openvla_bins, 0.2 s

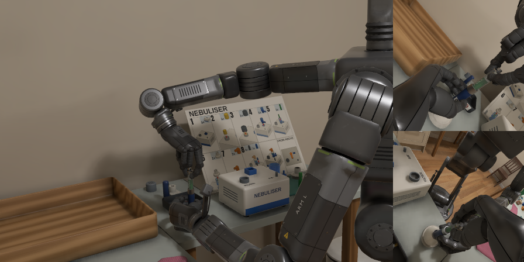R -19 116 1334, 6 97 24, 85 8 -53, 7, tips 15 36 124, 24 57 125, 6 59 125, -9 41 58, -21 40 52. L -17 200 1349, 24 -15 96, 97 1 -24, 13, tips 15 -32 124, 25 -59 126, 7 -60 125, -10 -43 56, -22 -42 51. Base. Camera 600, -5 -97 -25

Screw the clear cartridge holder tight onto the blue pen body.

128 128 129 133 204 147 0 128 129 127 128 127 128 128 127 127 127 128 127 128 128 128 128 128 128 128 128 128 1 128 128 128 128 128 128 128 128 128 128 128 128 128 128 128 128 128 128
